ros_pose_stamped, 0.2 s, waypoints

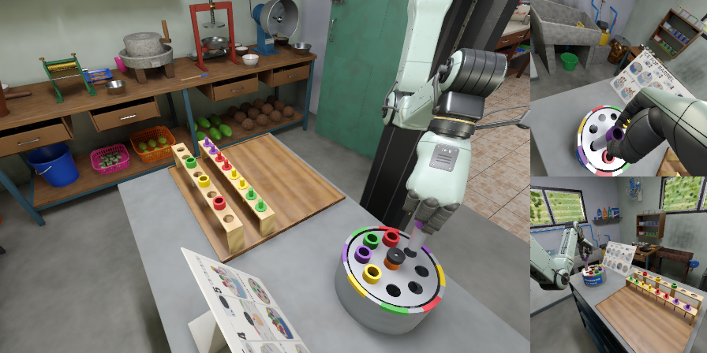R 410 422 248, -16 -2 -99, 83 54 -15, 16, tips 20 30 149, 21 77 150, 8 54 76, -14 51 67. Camera 840 594 648, -32 -69 -65, -90 43 0
pose: {position: {x: 0.4097, y: 0.4216, z: 0.2478}, orientation: {x: -0.476, y: -0.876, z: 0.049, w: 0.067}}
gripper: {position: 0.0162}
thumb: {thumb_x: 0.0196, thumb_y: 0.0300, thumb_z: 0.1487}
index: {index_x: 0.0211, index_y: 0.0769, index_z: 0.1502}
middle: {middle_x: 0.0084, middle_y: 0.0536, middle_z: 0.0759}
ring: {ring_x: -0.0136, ring_y: 0.0515, ring_z: 0.0673}

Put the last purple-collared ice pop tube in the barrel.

pose: {position: {x: 0.4092, y: 0.4210, z: 0.2397}, orientation: {x: -0.476, y: -0.876, z: 0.045, w: 0.069}}
gripper: {position: 0.0008}
thumb: {thumb_x: 0.0204, thumb_y: 0.0391, thumb_z: 0.1469}
index: {index_x: 0.0225, index_y: 0.0666, index_z: 0.1474}
middle: {middle_x: 0.0084, middle_y: 0.0519, middle_z: 0.0773}
ring: {ring_x: -0.0136, ring_y: 0.0510, ring_z: 0.0672}
